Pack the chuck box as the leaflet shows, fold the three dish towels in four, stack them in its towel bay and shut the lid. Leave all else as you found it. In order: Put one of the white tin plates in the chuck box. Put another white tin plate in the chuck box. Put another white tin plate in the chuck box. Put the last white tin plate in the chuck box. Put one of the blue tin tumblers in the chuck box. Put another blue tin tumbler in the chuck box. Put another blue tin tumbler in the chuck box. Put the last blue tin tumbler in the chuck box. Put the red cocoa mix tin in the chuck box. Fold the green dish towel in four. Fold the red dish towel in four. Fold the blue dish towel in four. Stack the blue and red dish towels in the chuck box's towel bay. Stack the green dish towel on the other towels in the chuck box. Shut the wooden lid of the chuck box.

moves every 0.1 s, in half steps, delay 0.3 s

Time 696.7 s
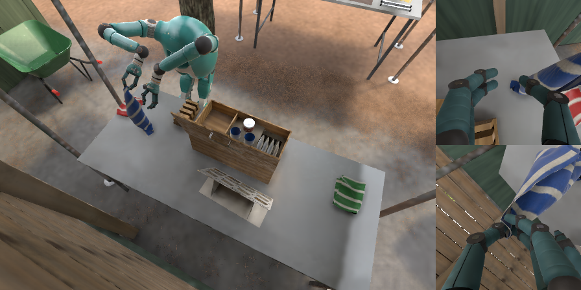C560 R353756496452556432573568504000t500496647i512501646m488505648e319715577 L383773477455569443422501562035t500527645i512474646m488474646e475699514

L484546556488520503500
L483546554488520503500e472540482
L483548554488520503500e470538483
L483546554488522503500e467544485
L485544553488520503500e468544488
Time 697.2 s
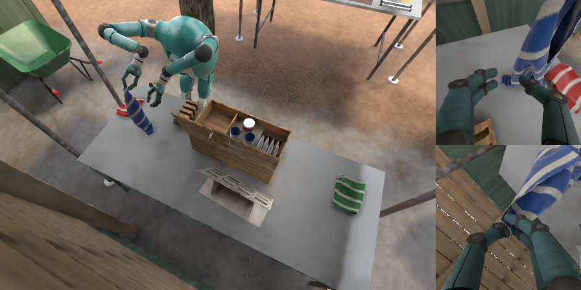C560 R353756496452556432573568504000t500496647i512501646m488505648e319715577 L381786492443561445434506575035t500527646i512474646m488474646e474708508

L485542549490518502500e487572475
L490528531494512501500e504570476
Le508534490
L501502502498502501500
hold
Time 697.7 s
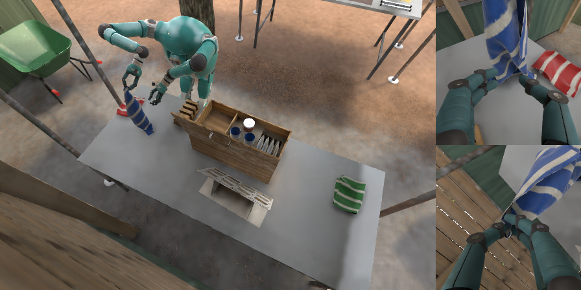C560 R353756497452556432573568504000t500496647i512501646m488505648e319716577 L376798506432554451449513585035t500527646i512474646m488474646e466722504

hold
hold
hold
hold
hold
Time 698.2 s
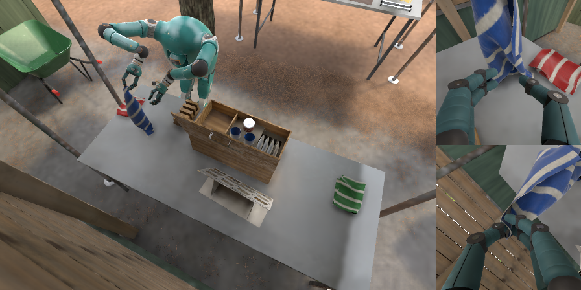C560 R353756496452556432573568504000t500496647i512501646m488505648e319716577 L376799508431553451451515586035t500527646i512474646m488474646e467726502

hold
hold
hold
L497500499
L490500492
L481500482499502498500
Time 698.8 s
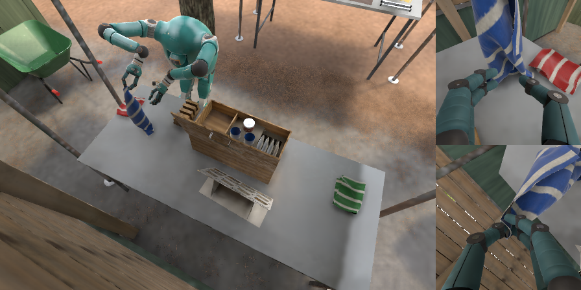C560 R353756496452556432573568504000t500496647i512501646m488505648e319716577 L376799508431553451451515586035t500527646i512474646m488474646e467726502

L477500478
L476500476501502497500
L475502479
L475500479500502500500
L475500483499502498500e483494506
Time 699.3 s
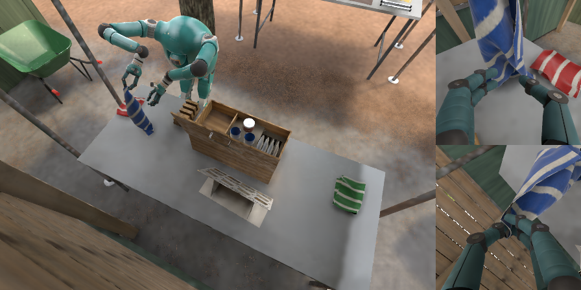C560 R353756496452556432573568504000t500496647i512501646m488505648e319715577 L372799504431554452452515586035t500527646i512474646m488474646e466726502

L470500487e477494506
L468500497e472500506
L469504505e472502506
L468496508e473496508
L470500511e469500510
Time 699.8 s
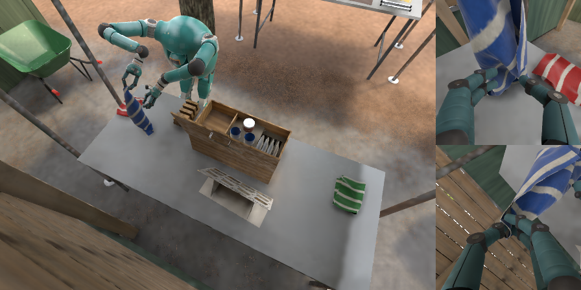C560 R353755496452556432573568504000t500496647i512501646m488505648e319715577 L365799499431554453453516587035t500527646i512474646m488474646e462725503

L470504511
L471498509
L484500507
L495500502
hold
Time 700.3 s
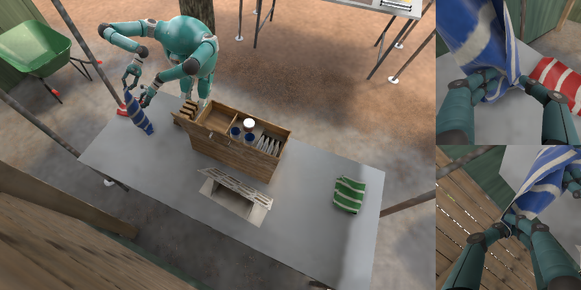C560 R353756496452556432573568504000t500496647i512501646m488505648e319715577 L357799501431555453453516587035t500527646i512474646m488474646e454726506

hold
hold
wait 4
L494500501500502500500
L488500503
L490500502
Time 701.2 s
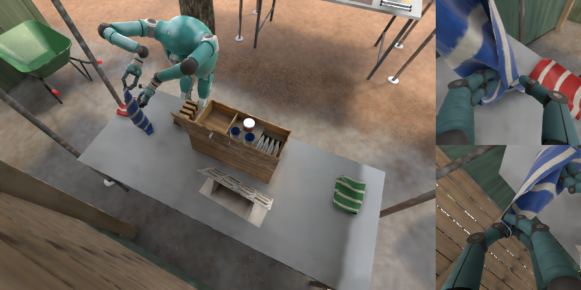C560 R353756496452556432573568504000t500496647i512501646m488505648e319715577 L355800502431555453453516587035t500527646i512474646m488474646e452726506

hold
hold
hold
Lt500495500i500504500m500504500
hold
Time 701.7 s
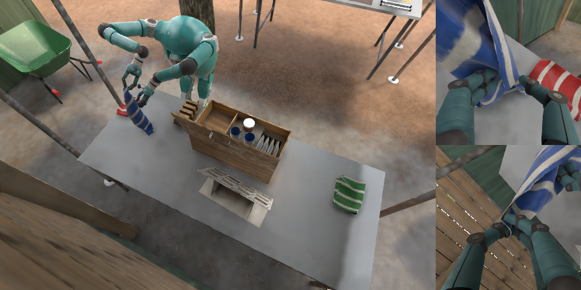C560 R353756496452556432573568504000t500496647i512501646m488505648e319715577 L353800503430555453454516587035t500527646i512474646m488474646e451727507

Lt500495500i500504500m500504500
Lt500495500i500504500m500504500
Lt500495500i500504500m500504500
Lt500495500i500504500m500504500
Lt500495500i500504500m500504500
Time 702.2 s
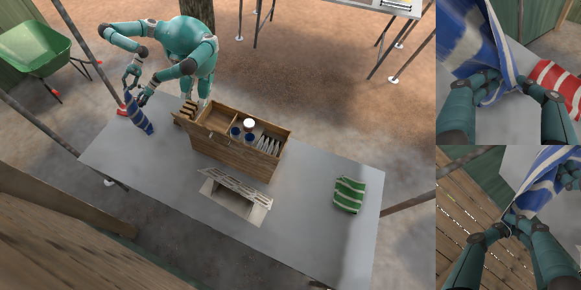C560 R353756496452556432573568504000t500496647i512501646m488505648e319715577 L353800503430555453454516587026t500522646i512478646m488478646e451727507

Lt500495500i500504500m500504500
Lt500495500i500504500m500504500
Lt500495500i500504500m500504500
Lt500495500i500505500m500504500
Lt500495500m500504500
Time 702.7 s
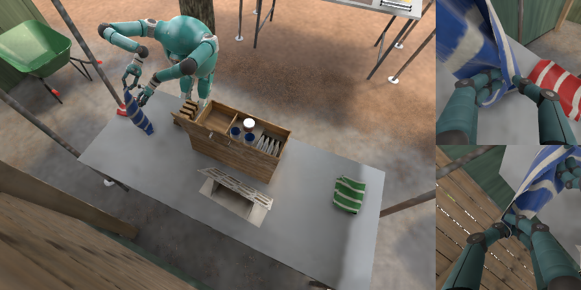C560 R353756496452556432573568504000t500496647i512501646m488505648e319715577 L353800503430555453454516587013t500514646i512483646m488484646e451727507

Lt500495500i500505500m500504500
Lt500495500i500505500m500504500
Lt500495500i500505500m500504500
Lt500495500i500505500m500504500
Li500505500m500505500
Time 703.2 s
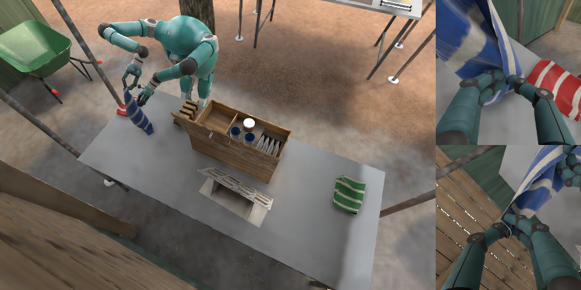C560 R353756496452556432573568504000t500496647i512501646m488505648e319715577 L353800503430555453454516587001t500507646i512489647m488489646e451727507

Li500506499m500505500
Li500507499m500505500
Li500507499m500505500
Lt500494497i500505498m500503499
Lt500483491i500513493m500511494
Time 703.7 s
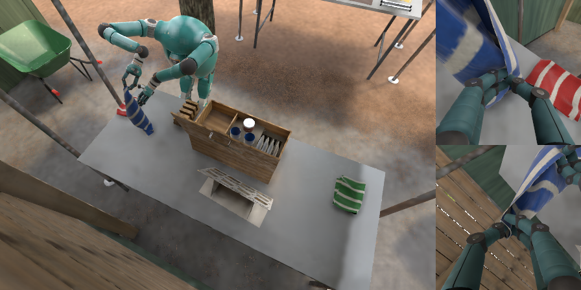C560 R353756496452556432573568504000t500496647i512501646m488505648e319715577 L353800503430555453454516587000t500504647i512493648m488494647e451727507

Lt500473483i500521488m500519489
Lt500470479i500525486m500522487
hold
Lt500473481
hold
hold
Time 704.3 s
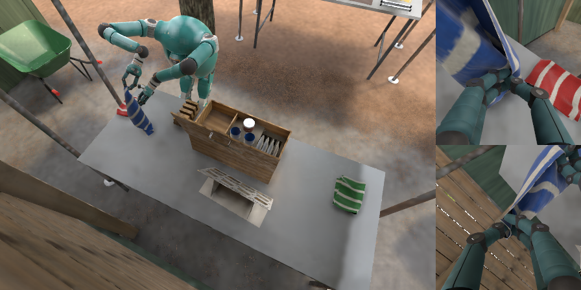C560 R353756496452556432573568504000t500496647i512501646m488505648e319715577 L353800503430555453454516587000t500501645i512495647m488499646e451727507

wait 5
Lt500474482i500523487m500518489
Lt500485489i500514492m500509494
Lt500505497i500498497m500493499
Lt500517500i500488499m500484501
Lt500519502i500485501m500484502
Lt500519503i500485502
Lt500508501i500494501m500494501
Lt500501500i500499500
hold
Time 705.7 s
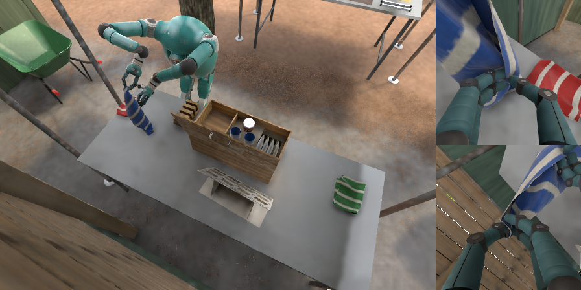C560 R353756496452556432573568504000t500496647i512501646m488505648e319715577 L353800503430555453454516587008t500513644i512487646m488488646e451727507

Lt500498500
hold
hold
hold
hold
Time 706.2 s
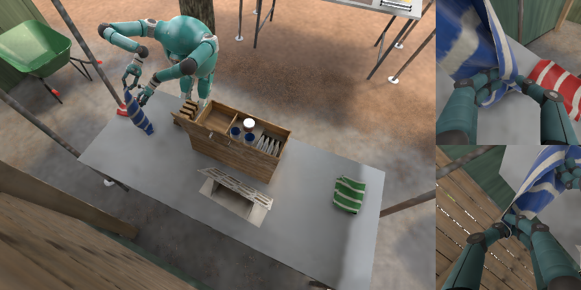C560 R353756496452556432573568504000t500496647i512501646m488505648e319715577 L353800503430555453454516587021t500520645i512481647m488482647e451727507

hold
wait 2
L500508500
L500518500
L500522500
L498520501
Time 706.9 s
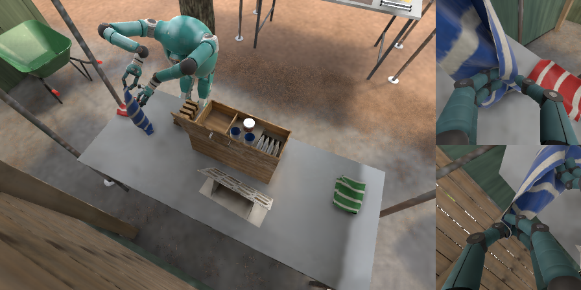C560 R353756496452556432573568504000t500496647i512501646m488505648e319715577 L353800503430555453454516587020t500519645i512481647m488482647e451727507

L496514495
L491508491
L491498491
L492488493
L496480495
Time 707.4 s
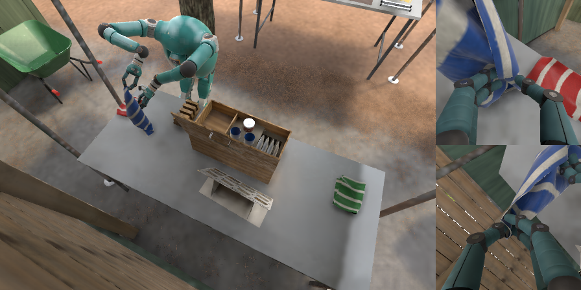C560 R353756496452556432573568504000t500496647i512501646m488505648e319715577 L352804502430555453454516587020t500519645i512481647m488482647e450731506

L497480499e500480504
L499480503e498480505
L499482503e498482505
L500488500
L500496500
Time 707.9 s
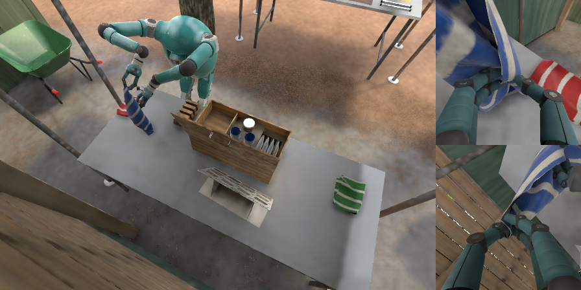C560 R353756496452556432573568504000t500496647i512501646m488505648e319715577 L351801501430555453454516587020t500519645i512481647m488482647e450728507

hold
hold
hold
hold
hold
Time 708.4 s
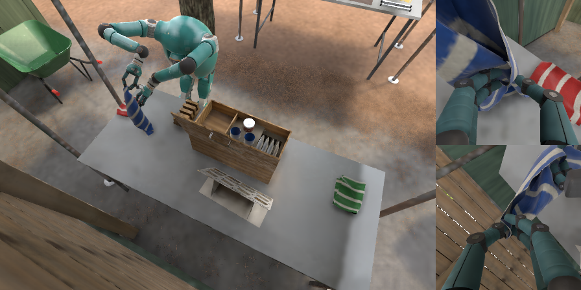C560 R353756496452556432573568504000t500496647i512501646m488505648e319715577 L351799501430555453454516587020t500519645i512481647m488482647e450726507

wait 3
Lt500507500i500494500m500493500
Lt500508500i500493500m500492500
Li500493500
hold
hold
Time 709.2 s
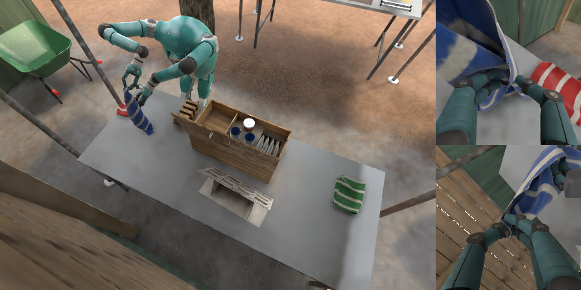C560 R353756496452556432573568504000t500496647i512501646m488505648e319715577 L351799501430555453454516587026t500522646i512479647m488479647e450726507

hold
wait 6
L504494498501498502500t500495500i500505500m500505500
L506492499
L504494500t500495500i500505500m500505500
Lt500495500i500505500m500505500
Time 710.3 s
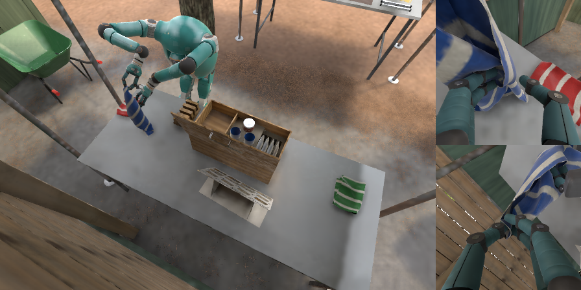C560 R353756496452556432573568504000t500496647i512501646m488505648e319715577 L351799501430555453454516587036t500527645i512474647m488474647e450726507

Lt500495500i500505500m500505500
Lt500495500i500505500m500505500
Lt500495500i500505500m500505500
Lt500495500i500505500m500505500
Lt500495500i500505500m500505500
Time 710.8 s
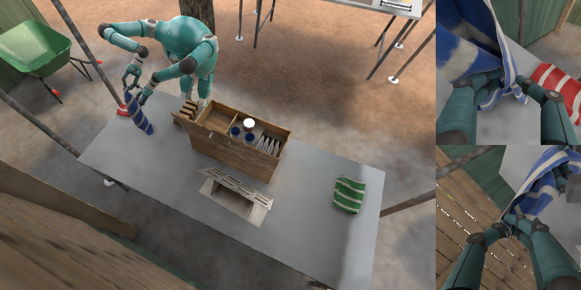C560 R353756496452556432573568504000t500496647i512501646m488505648e319715577 L351798501430554453453515587022t500520645i512481647m488481647e451725507

Lt500495500i500505500m500506500
Lt500495500i500505500m500506500
Lt500495500i500505500m500506500
Lt500495500i500505500m500506500
Lt500495500i500506500m500506500
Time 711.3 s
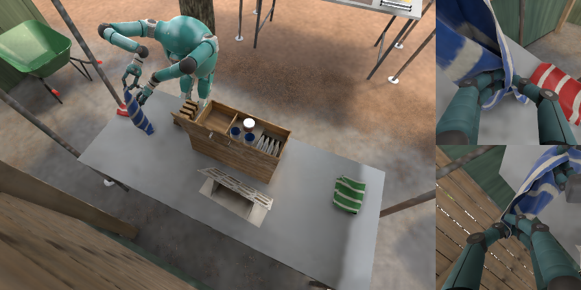C560 R353756496452556432573568504000t500496647i512501646m488505648e319715577 L351798501430554453453515587008t500513645i512488647m488488647e451725507

Lt500495500i500506500m500506500
Lt500494499i500506499m500507499
Lt500495498i500504498m500505498
Lt500483491i500513494m500515493
Lt500473484i500521489m500523488
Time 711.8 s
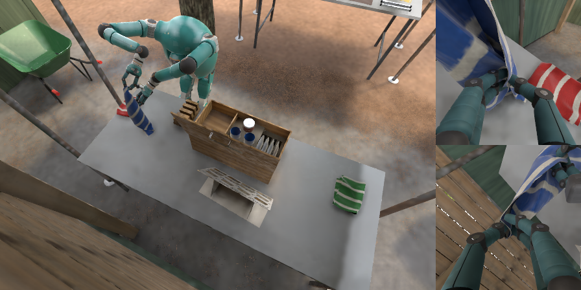C560 R353756496452556432573568504000t500496647i512501646m488505648e319715577 L351798501430554453453515587000t500508647i512494648m488494648e451725507

Lt500469480i500524486m500526485
hold
hold
hold
hold
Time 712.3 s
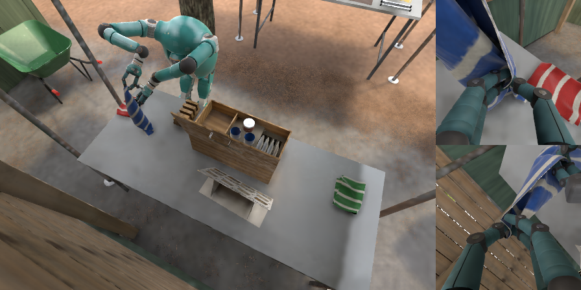C560 R353756496452556432573568504000t500496647i512501646m488505648e319715577 L351798501430554453453515587000t500505646i512497647m488496648e451725507

hold
hold
hold
hold
hold
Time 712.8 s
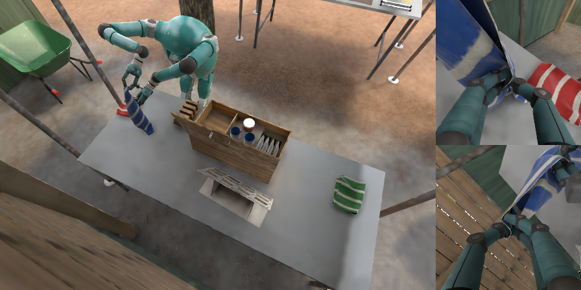C560 R353756496452556432573568504000t500496647i512501646m488505648e319715577 L351798501430554453453515587000t500505646i512497646m488496647e451725507

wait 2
R496494502495508489500 L507492501498502496500
R494488501492516477500 L512482503497502493500
R492484502491520471500 L515476504496502491500
R492484502491520471500 L515478504498502490500
R492486502491520471500 L515480504498504492500
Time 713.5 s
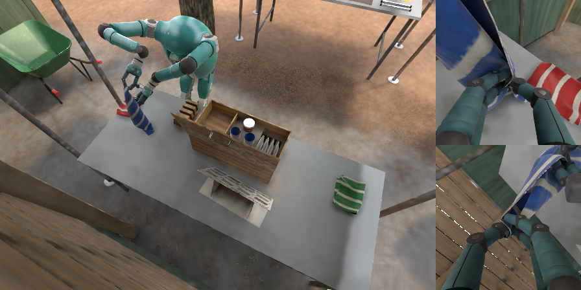C560 R353755497452556433575566502000t500496647i512501646m488505648e319715577 L352797501431555453454516587000t500505646i512497646m488496647e451724507

R492486502491520471500 L513478505498504492500
R492486502491520471500 L515478504498502490500
R492486502491520471500 L515478504498502490500
R492486502491522471500e493498508 L514480502498504490500
R492486502491520471500e493496510 L514478502498504490500
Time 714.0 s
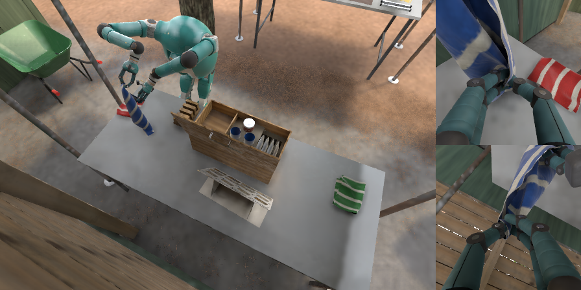C560 R351751497456563436588543482000t500496646i512502646m488505648e317716579 L356791502434559454458522588000t500505645i512497646m488496647e453716509

R492486502489520472500 L514476502498504490500
R493488503491522471500 L513482500499504489500
R495486502492522473500 L513480500499504489500
R494484501492522473500 L513476500499504489500
R493486503492522473500 L515478500499504487500
